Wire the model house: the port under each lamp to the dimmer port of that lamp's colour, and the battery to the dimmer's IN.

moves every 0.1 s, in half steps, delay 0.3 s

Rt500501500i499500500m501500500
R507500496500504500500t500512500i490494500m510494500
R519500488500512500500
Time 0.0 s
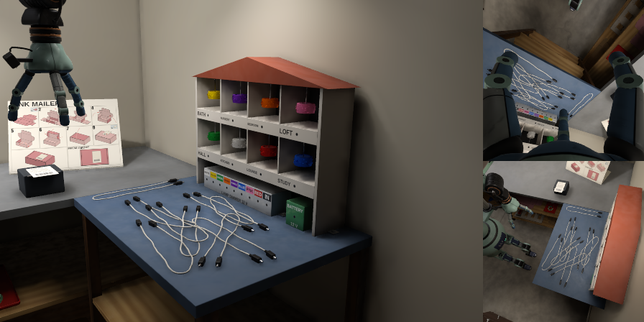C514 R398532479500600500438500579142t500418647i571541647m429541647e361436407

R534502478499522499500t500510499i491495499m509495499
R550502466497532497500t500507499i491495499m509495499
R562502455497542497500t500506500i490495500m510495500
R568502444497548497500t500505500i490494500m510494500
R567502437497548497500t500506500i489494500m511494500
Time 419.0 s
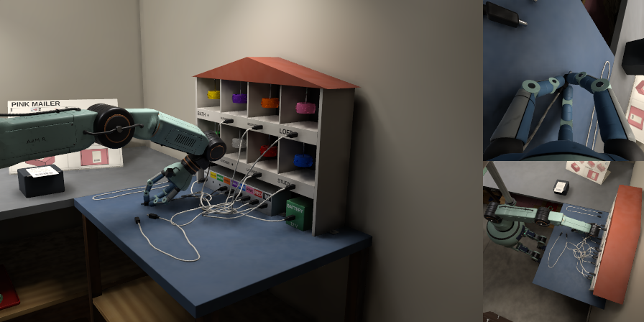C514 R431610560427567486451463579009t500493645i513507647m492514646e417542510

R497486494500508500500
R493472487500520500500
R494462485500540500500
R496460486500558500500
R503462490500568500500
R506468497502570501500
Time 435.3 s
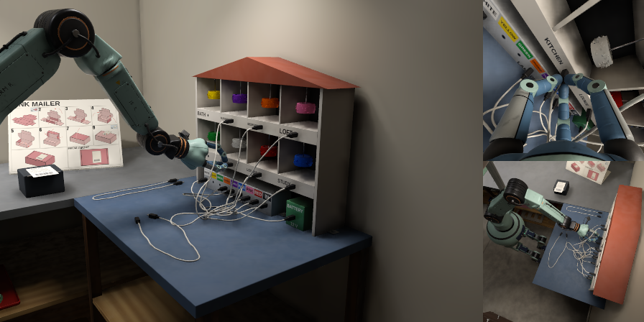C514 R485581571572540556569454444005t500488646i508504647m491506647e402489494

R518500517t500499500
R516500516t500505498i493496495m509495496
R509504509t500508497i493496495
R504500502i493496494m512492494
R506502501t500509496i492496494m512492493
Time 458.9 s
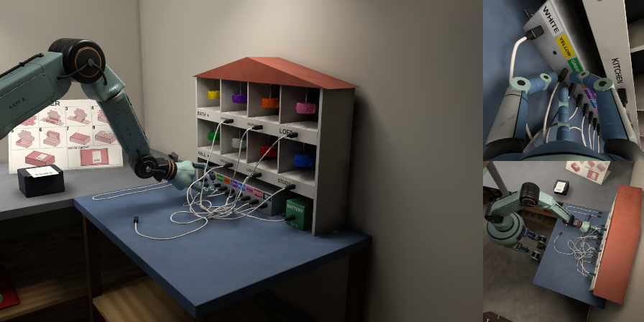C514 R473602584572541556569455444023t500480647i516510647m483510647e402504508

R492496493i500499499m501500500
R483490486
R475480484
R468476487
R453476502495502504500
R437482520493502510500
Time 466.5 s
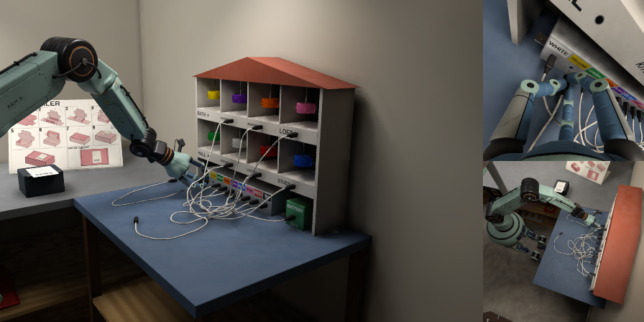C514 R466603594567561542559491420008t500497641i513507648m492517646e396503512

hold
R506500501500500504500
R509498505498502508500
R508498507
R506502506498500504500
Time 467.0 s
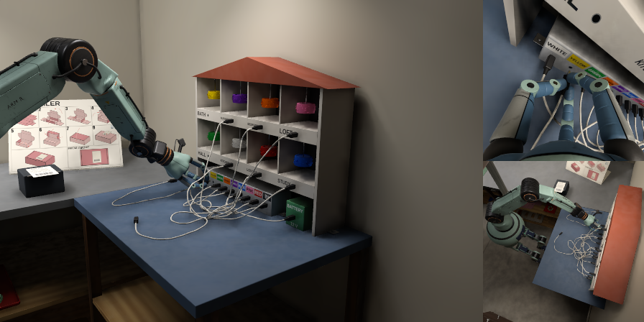C514 R467603594566563542558493419008t500497641i513507648m492517646e396503512

R506502506
R507502504
R504502505
R504500505501498498500
R505500503501496498500
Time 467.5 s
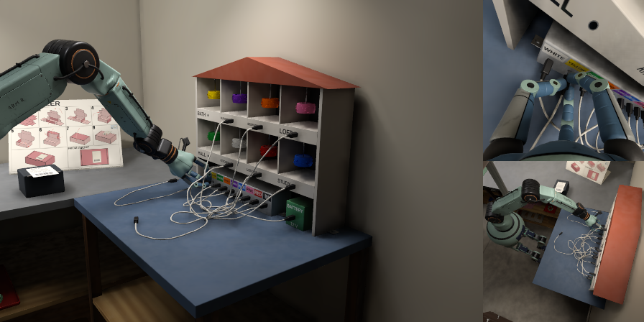C514 R469604595565565541558493419008t500497641i513507648m492517646e397505512

R508502502501494498500
R507500504501498498500
R505498507500504500500
R503498511498510504500
R503498511498512504500
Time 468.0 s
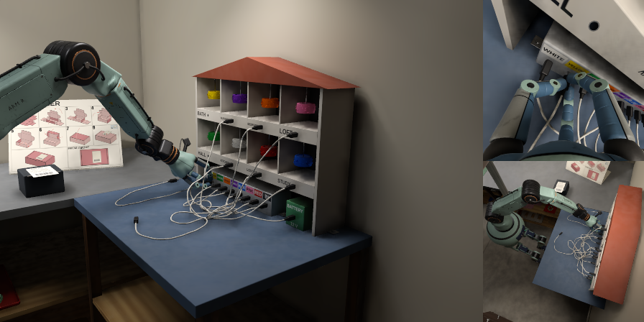C514 R469604595564564542560493420008t500497641i513507648m491517646e397505512

R504498505500502500500
R506500501502492496500
hold
R504502502
hold
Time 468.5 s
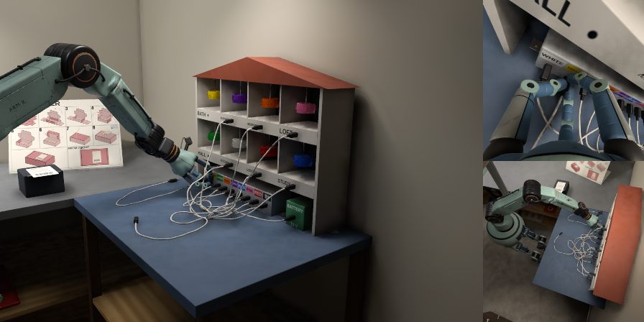C514 R470604596565565540558493419008t500498640i513508648m491517647e397506513

hold
hold
Rt500508495i500500499m511489494
R502500501t500501500i499500500m501500500
Rt500498500i502501500m498501500
Rt500496500i504502500m496501499
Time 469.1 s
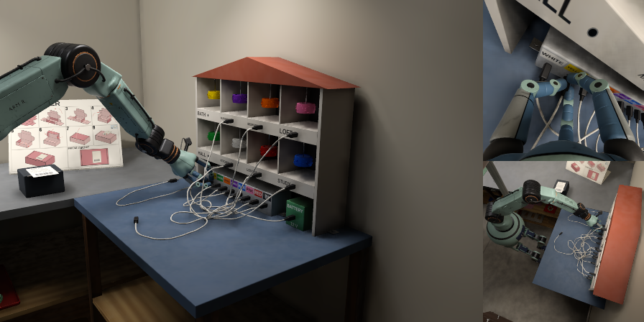C514 R470604596565564540558493419008t500498640i513508648m491517647e397506513

Rt500495500i505502500m496500499
hold
hold
Ri504502501m500500501
Ri504502501
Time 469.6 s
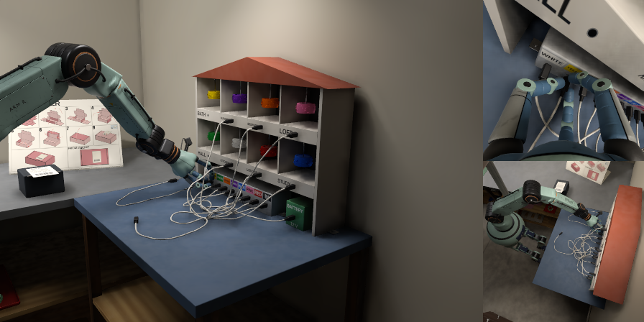C514 R470604597565564540558493419016t500493641i515509647m487519646e397506513

Ri505502501m501500500
hold
Ri505502502
R500500500i505502502
hold
Ri505502502
Ri506502502
hold
R501500498497496496500
R499498493492490485500
R497496489487488477500i506502502
R493498487487486475500
R493500487488484475500i499500500
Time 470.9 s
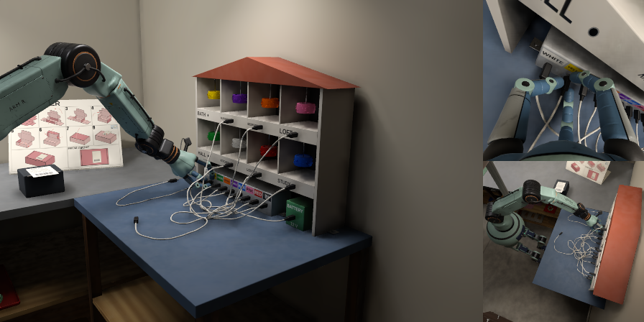C514 R470604596566563541559490420018t500492641i518511648m487519647e397506513

R491500486490482476500i496499499
R491500488492482477500i496498499
R489500492494482478500t500495503i497499498m498496500
R489502492495482479500t500492504i498499498m497493500
R490502493497480480500t500491505m497493500
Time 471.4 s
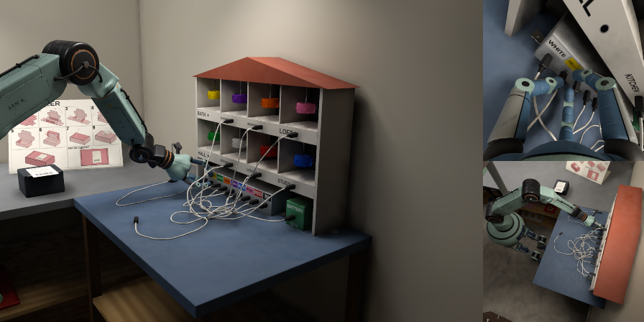C514 R468602593573552545566468432020t500492641i520512649m487519647e396505513

R494502494499484486500t500494503m498495500
R496502498501492494500t500496502i500499500m499497500
hold
hold
hold
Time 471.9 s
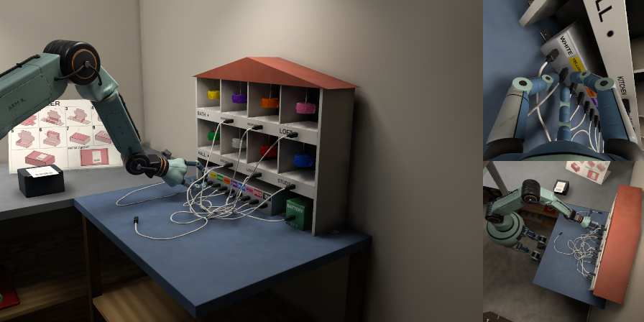C514 R466602591572541556569455444023t500482646i517510647m484511647e398505512

hold
R503502499498500499500t500505500i495498500m504497500
R504502500
R505504498t500505500i495498500m505497500
R505504498t500505500i495497500m505497500
Rt500505500i495497500m505497500
R504502502t500505500i495497500m505497500
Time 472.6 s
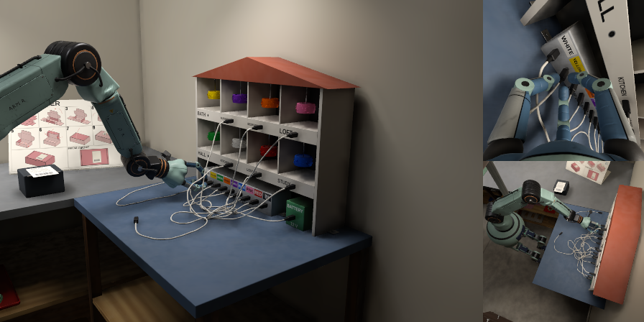C514 R466603591572541556569454444014t500486647i513508647m487508647e398505512

R509500505t500505500i495497500m505497500
R512500507t500505500i495497500m505497500
R513498509t500507497i491495495m509495495
R513498514t500508495i490494493m511494493
R516498516t500506496i493496495m509496494
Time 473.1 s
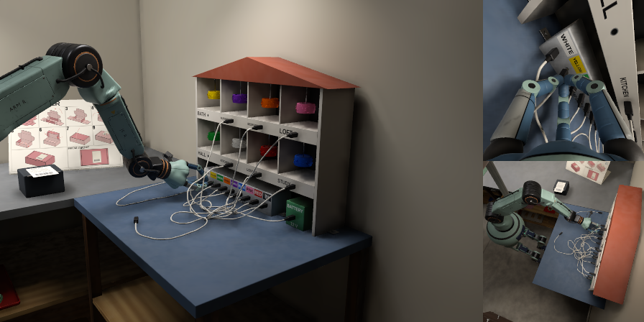C514 R468604591572541555569454444001t500492648i507504648m492504648e399506512

R514502512t500507497i492495495m510495495
R510500507t500506497i493495496m508495496
R510500507
hold
R504504502
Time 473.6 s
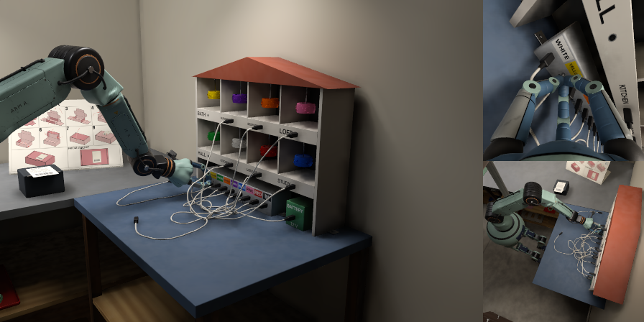C514 R471603595572541556569454444000t500493647i506504647m494504647e399508513

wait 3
Rt500505498i494496496m506496496
R504502502t500498499i501500498m500500498
Rt500490500i508504500m492504500
R502500501t500488500i510506500m490506500
Rt500489501m490506501
Rm491505501
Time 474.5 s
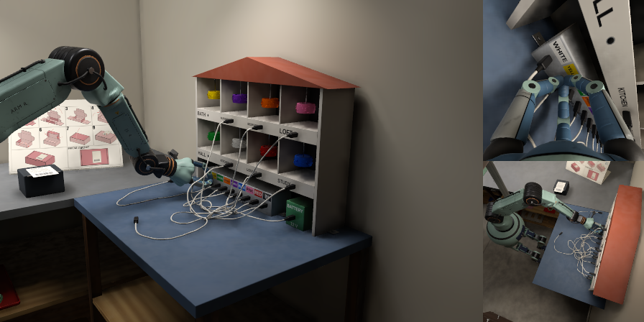C514 R472603595572541556569454444003t500490646i508505646m492505646e400508513

Rt500499500m492504501
Rm493504501
Rm493504502
Rm493504502
hold
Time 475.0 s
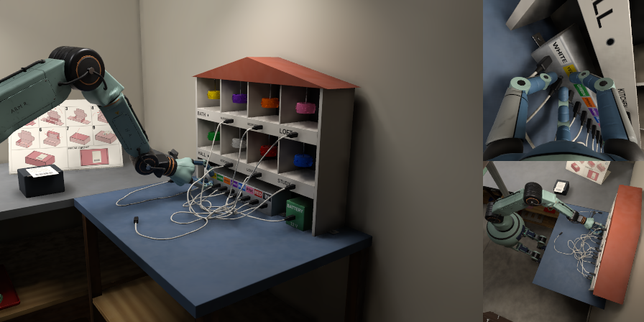C514 R472602595572541556569454444021t500480647i516510646m485508645e400508513

Rm494504502
hold
R499500497m494505503
R493498496
R488498493
R483500486
R481502485
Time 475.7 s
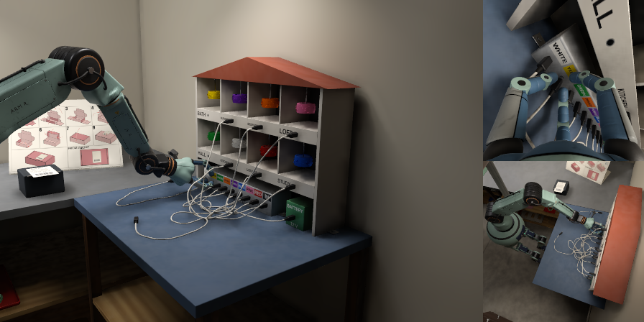C514 R471602595572541555569454444024t500481646i517510646m481510647e399508513

R481502485m500501500
R483502489m502499499
R489502492m504497498
R496502495
Rm503497499
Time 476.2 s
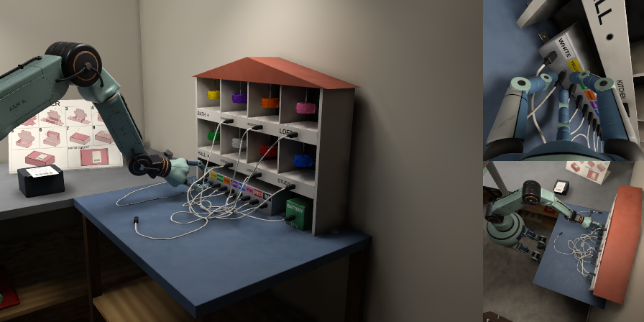C514 R466602592572541556569454444027t500481647i517510646m479513648e398505512

hold
Rm501499500
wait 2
R504502505498498504500
R508502507497498505500
R513502509495498504500
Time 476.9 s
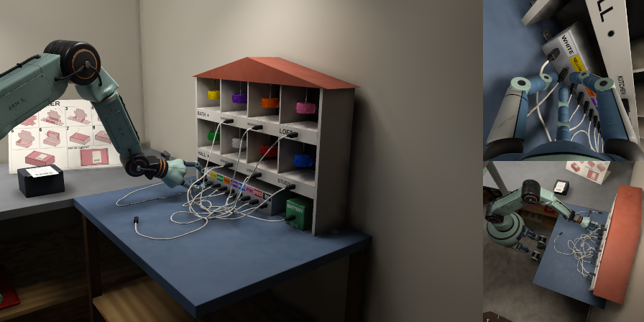C514 R466603591572541556569454444023t500481647i517510646m483510647e398505512

R517502511495498504500
R515504510497498505500
R511502508498500504500
R506500506
hold
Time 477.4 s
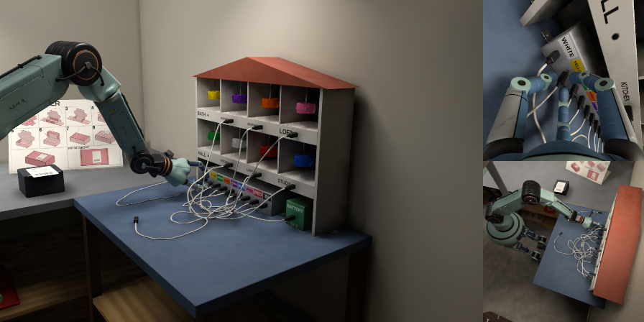C514 R468603593570546555572455447023t500481647i517510646m483510647e399506512

hold
Rt500505500i496498500m504498500
hold
Rt500505500i496497500m505498500
Rt500499500i496497500m500500499
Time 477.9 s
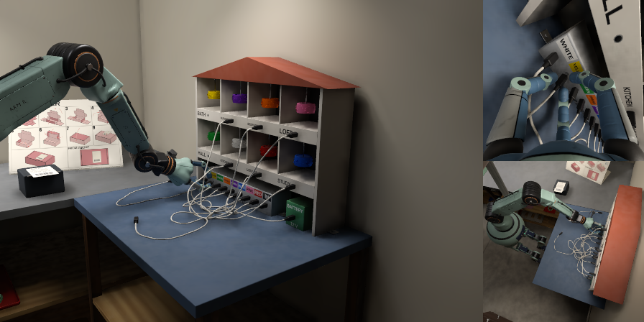C514 R470604594569547555572456447022t500482647i516510646m483509647e399506512

Rt500499500i496497500m500500499
Ri496498500
Ri496498500
Ri496498500
R500500500499500502500i496497500
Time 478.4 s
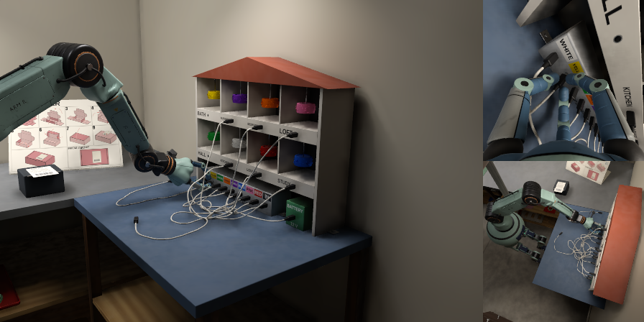C514 R470604594569547555572456447015t500484647i510506647m484509647e399506512

Ri495497500
Ri495497500
R500502500t500503499i497499498m502498499
Rt500506497i494497495m507496497
Rt500507498i493496495m507495497
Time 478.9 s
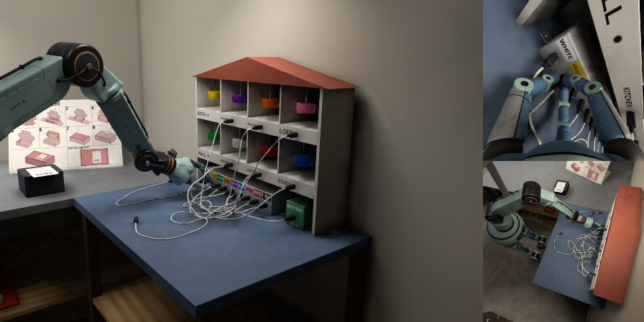C514 R470603594569547555572456447011t500484647i505503647m485509646e399506512

hold
Rt500501500i497498498m502498499
Rt500502499i496497497m503498498
Rt500503498i494496496m505497497
Rt500504498i493496496m506496497
Rt500505497i492495494m507496496
Rt500506497i491494494m508495496
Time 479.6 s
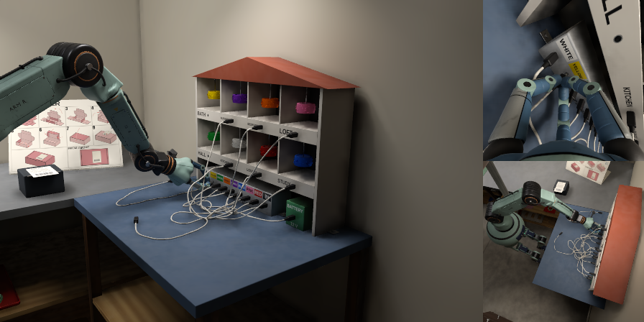C514 R470604594569547555572456447003t500489645i502502645m489507645e399506512

Ri490494493m509495495
Ri491494494
hold
hold
hold
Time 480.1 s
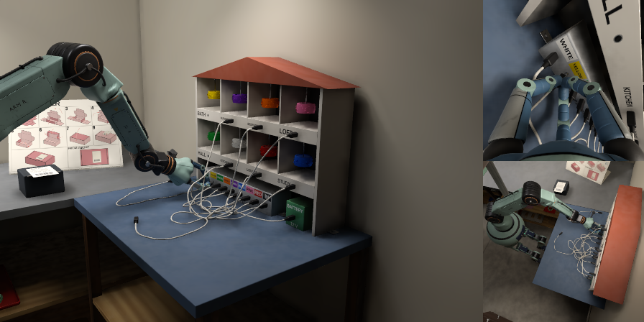C514 R470604594569547555572456447001t500489645i502501645m489507645e399506512

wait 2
Rt500504498i493496495m507496496
Rt500498500i502501499m502499499
Rt500492501i513507501m495503501
Rt500490502i516509502m493504502
Rm491504502
Rm494502501
Rm498501500
Rt500498500
hold
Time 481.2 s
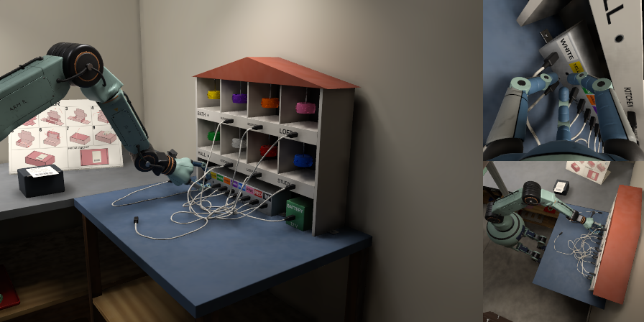C514 R470604594569547555573456447024t500480646i516510646m483510646e399506512

Rt500499500
hold
hold
Rm499500501
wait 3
R494500494493506508500t500503499i496498498m505498498
R487502491489512517500t500512495i486491493m516491492
R486504492487514520500t500505498i494496498m507496497
R489510494487514520500t500511495i486492492m515491491
R495514497490508515500t500495503i507504504m492505504
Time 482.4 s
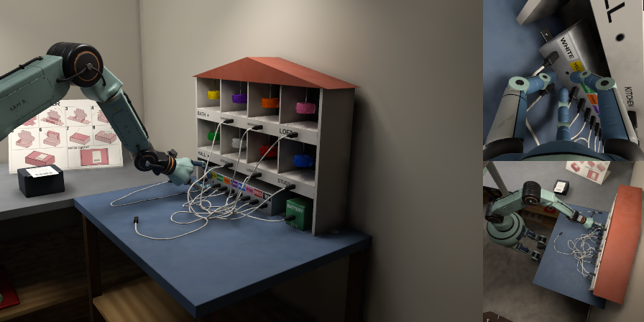C514 R469604593569552551573457446022t500480646i516510646m484509646e398504511

R497518501494504506500
R500520500i509506505
R500520500t500496502
hold
R500506500499500502500t500496502
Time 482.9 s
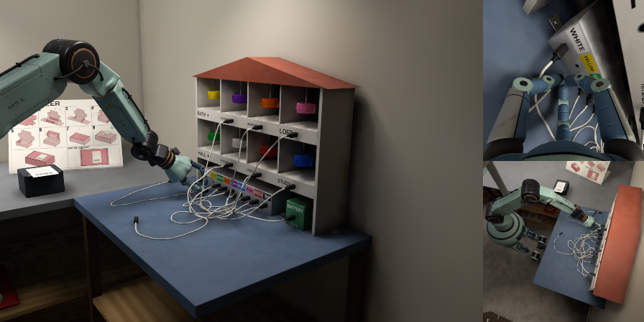C514 R467608592565564541573461444016t500483646i514508645m486508645e397506513

hold
Rt500495502
R501506498500500500500t500494502
Rm498500501
Rt500493502
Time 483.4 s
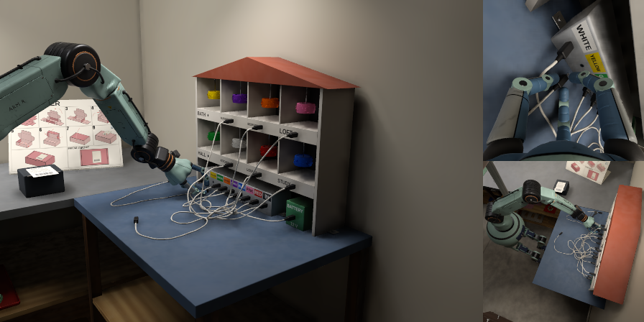C514 R467609592565564541573462443020t500484646i516509646m485510646e397506513

hold
Rt500493503m498500501
R502506501
Rt500493503
hold
Rt500492503m498500501
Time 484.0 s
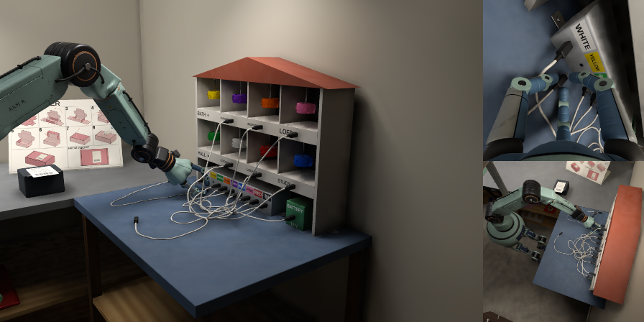C514 R467609592565564541573462443021t500482646i516509646m484509647e397506513

Rm497500501
hold
Rt500501502i496498500m503497500
Rt500503501m504497500
Rt500505500i496497500m505497500
Rt500505500i496497500m505497500
Rt500499500i496497500m500500499
Rt500499500i495498500
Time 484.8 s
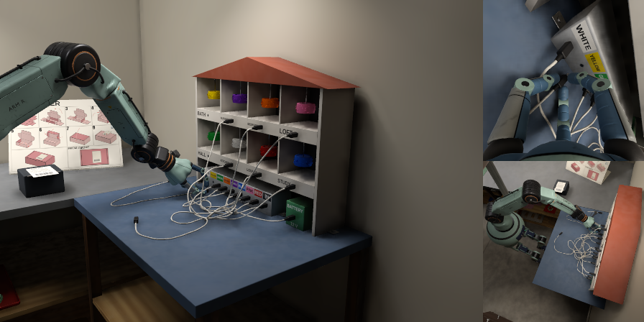C514 R467609592565564541573462443014t500486647i513508647m487508647e397506513

Ri495498500
Ri495497500
Ri495497500
Ri495497499m500499500
Rt500502500i497498498m502497499
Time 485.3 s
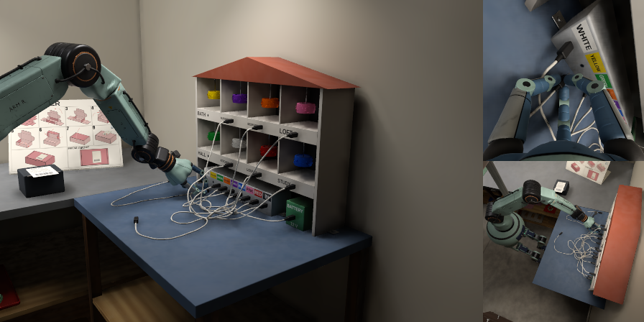C514 R467609592565564541573462443009t500487646i506504647m487509647e397506513

Rt500506498i492495495m507495497
Rm508495496
Rt500506497i491495494m508494496
Rt500507496i489494493m509494495
Rt500508496m510493494
Rt500509496i487493492m511492494
Ri486492491m512492493
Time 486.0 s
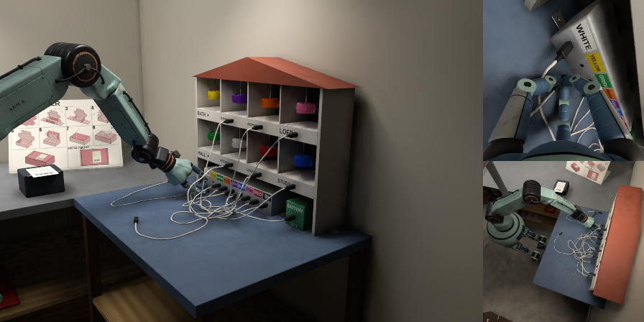C514 R467609592565564541573462443006t500488646i505503647m488508646e397506513

hold
hold
hold
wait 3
Rt500508497i503502500m506495497
hold
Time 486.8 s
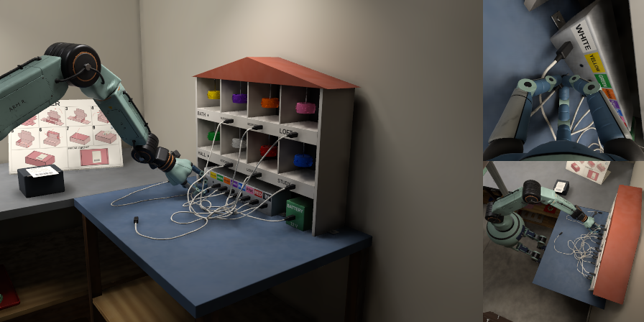C514 R467609592565564541573462443005t500488646i504503647m488508646e397506513

hold
Ri503501500m505493496
Rt500506497i503501500
Ri503501500
hold
hold
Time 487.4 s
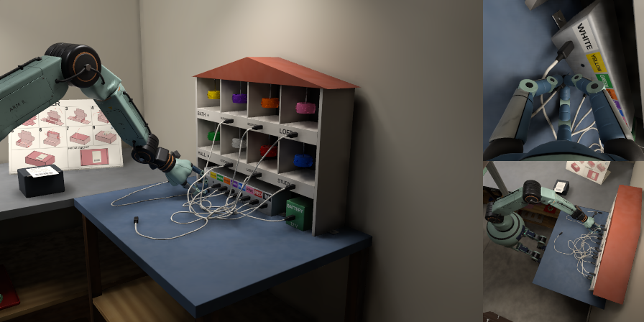C514 R467610592565564541573462443008t500490646i508505647m488510646e397506513

hold
R500504500
hold
R500504500
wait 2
Rt500516492i503502500m516487489
Rt500517491m518486487
Rt500516492
Rt500513493m515482488
Rm513481489
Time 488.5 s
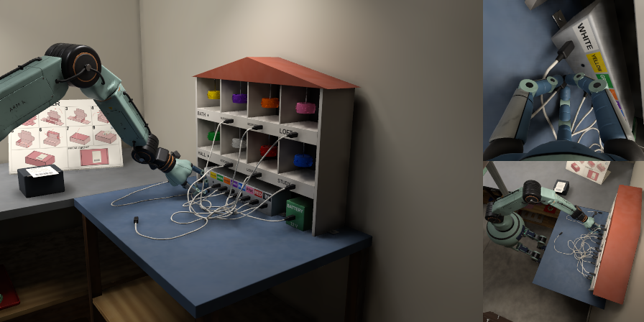C514 R467610592565564541573462443009t500493645i512507647m490513646e397507513

hold
Rm512480489
hold
hold
hold
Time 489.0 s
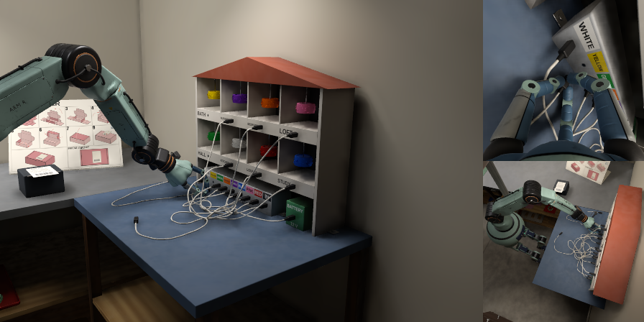C514 R467610592565564541573462443009t500494645i513508647m491514645e398507513

R497486501
R496472500
R496466503499498502500
R496468507498498504500
R499480506
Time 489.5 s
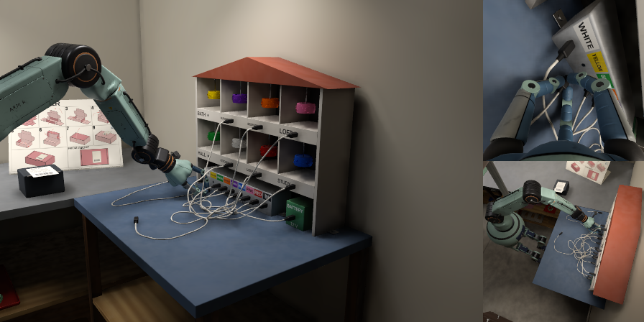C514 R467608592565564541573462443009t500494645i513508647m491514645e397505512

hold
hold
hold
hold
R504502505
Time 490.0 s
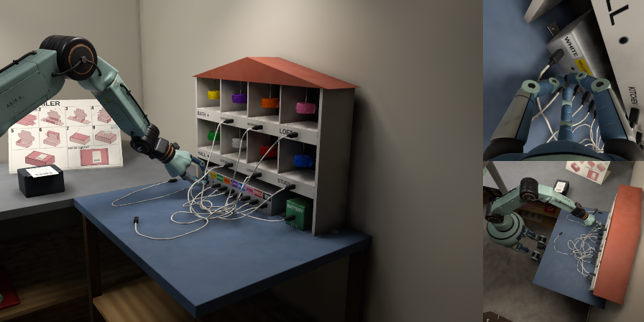C514 R466603593564566541574462444009t500494645i513508647m491514645e396502511

R507502508499498497500
R507502508
R508502507
R509502505
R507502504
R505502503
R507500504500498500500
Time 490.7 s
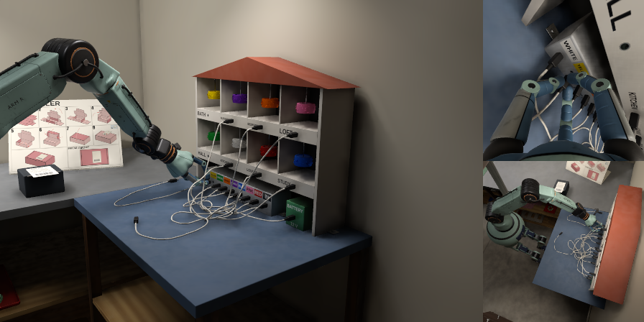C514 R468604595564565541574461445009t500494645i513508647m491514645e397504512

R508500502500494500500
R508500502500490500500
R507500504500498500500
R505500507502508501500
R503502511501516498500
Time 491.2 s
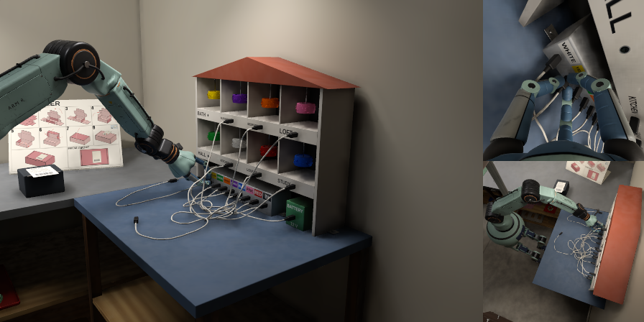C514 R469604595563565543576461447009t500494645i513508647m490513645e398505512

R503502511501518498500
R506500506500504500500
R512500499500488500500
R514500496500480500500
R513500498500482500500
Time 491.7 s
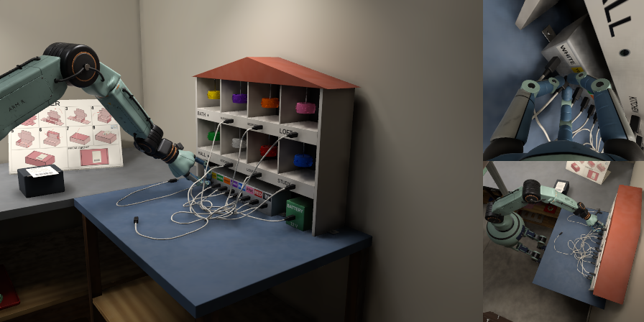C514 R469604596566565538572462442010t500493645i513508647m489512645e396506514

R512502504501496498500
R509502509501510498500
R507502508500510500500
R508502507500504500500
R507500504
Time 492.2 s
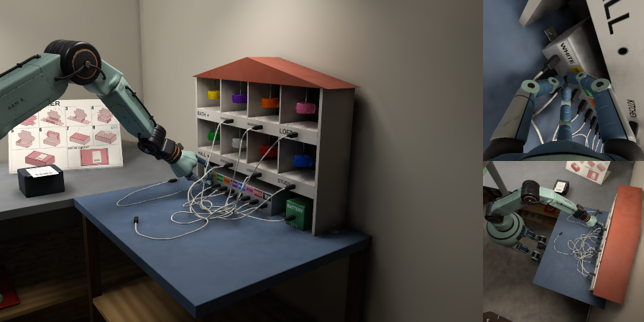C514 R470604596562565544576462448010t500493646i513508647m489512645e398506512

hold
hold
R508500502500492500500
R511500501500484500500
R511498501501482498500
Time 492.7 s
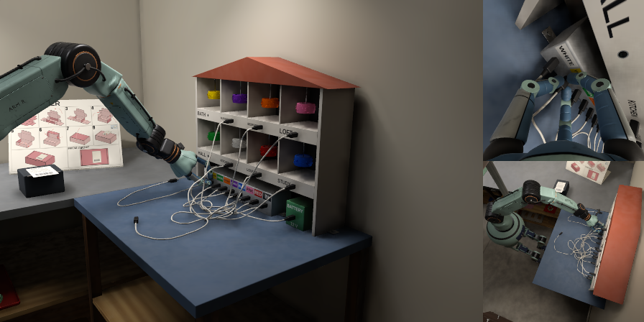C514 R470604596564565541575462445010t500493645i513508647m489512645e398506513

R509500500501484498500
R507500504500496500500i501501500
R507500508500510500500
R506498510500518500500
R505500512500516500500i502501501
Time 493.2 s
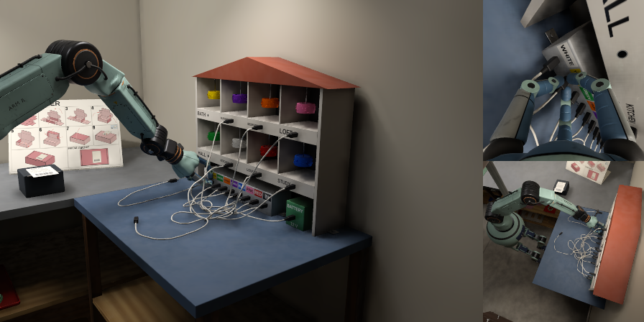C514 R471603596558565549580461455010t500492646i513507646m489511645e400505510

R507500508501502498500i503502502
R511500506501490498500i504503503
R512498502502484501500
R512500502500484500500
R511500506500496500500
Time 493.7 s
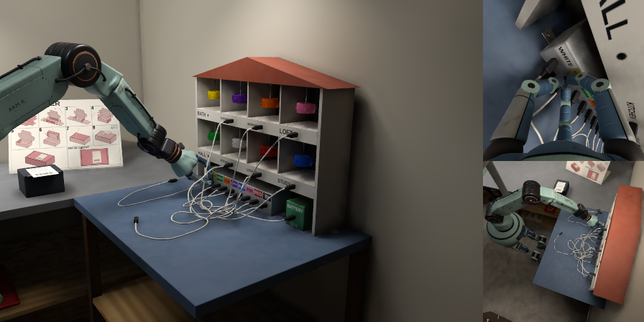C514 R470603597562565544577461449009t500493646i512508646m488511645e399506512

R510500510500510500500
R509500512500516500500
R509502514500516500500
R510502510500504500500i504502500
R512502507500490500500i506503500
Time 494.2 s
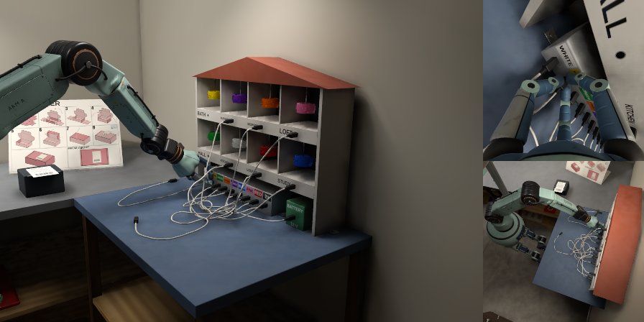C514 R471603597562565544577461449009t500493646i511507647m488511646e399506512

Ri509503501
R512502507500496500500i512504503
Ri515505505
Ri518506506
hold
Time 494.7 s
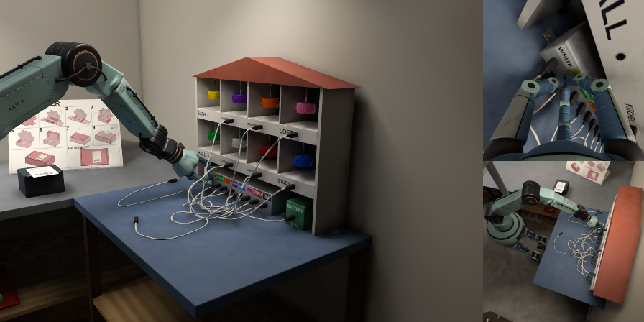C514 R471603597561565545578461450008t500493646i510507644m487510645e399506512

hold
R510500507t500507496i501500500m508491495
R507500504t500501500i500500499m501500500
R505502503t500498500i502502500m499501500
R504502502t500496500i505503501m497502500
